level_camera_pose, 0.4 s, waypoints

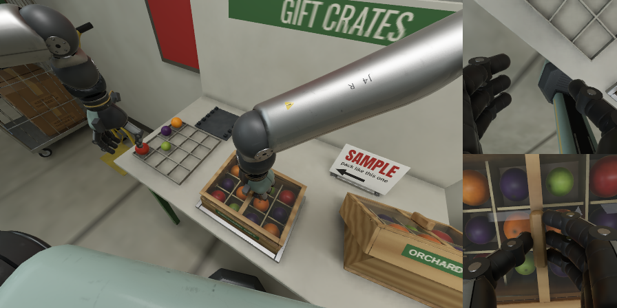R 77 489 275, 12 96 24, 84 3 -54, 8, tips 0 -14 144, 23 11 147, 0 12 147, -23 12 147. L -331 406 378, -1 100 1, 100 1 4, 60, tips 0 39 145, 23 -38 147, 0 -38 147, -23 -38 147. Base. Camera 608, 0 77 64, 100 0 0
R519622319512596524584503446008t500500500i500500500m500500500r500500500 L417601345499600501600501504060t500500500i500500500m500500500r500500500 B500500500

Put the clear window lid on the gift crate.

R519623319512596524584503446000t500521489i500487495m500488494r500488494 L417601344499600501600501504060r500501500
